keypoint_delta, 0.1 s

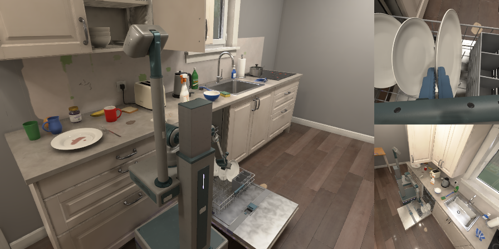R 338 1116 1579, 35 72 60, 86 -1 -50, 5. Base. Camera 1508, 0 40 91, 100 1 0

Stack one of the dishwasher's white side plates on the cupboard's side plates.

R497452498507499498499499502 B500500500
